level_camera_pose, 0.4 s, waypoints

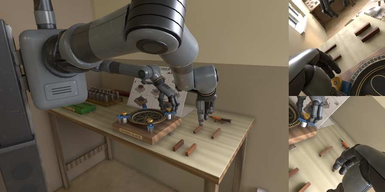R 220 326 708, 1 100 -1, 41 0 91, 44, tips 16 16 123, 26 77 124, 6 77 125, -13 40 66. L 109 370 954, 0 100 0, -82 -1 58, 46, tips 17 -15 123, 26 -77 125, 6 -77 125, -13 -40 67. Base. Camera 469, -1 29 96, 100 4 0
R555581427501600499541500591044t500500500i500500500m500500500r500500500 L527593489500600500418499558046t500500500i500500500m500500500r500500500 B500500500

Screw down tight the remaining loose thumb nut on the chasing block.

Rt499499500r500501499 L527593489499600500401499517044t500499500i500499500m500499500 B500500499
